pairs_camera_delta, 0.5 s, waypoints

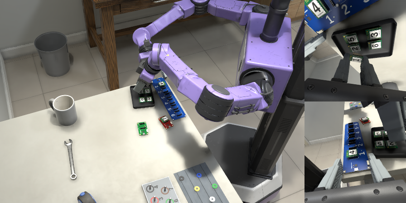R 22 -102 1459, 33 91 -27, -93 26 -25, 59. L -55 -63 1382, -42 52 74, -28 70 -65, 27. Camera 1033, 1 -67 -74

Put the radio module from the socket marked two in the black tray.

R: position x=+0 y=+0 z=+0 grip=-10 | L: position x=-18 y=+12 z=+11 rotation rx=+0.9 ry=-19.1 rz=-14.3 grip=-27
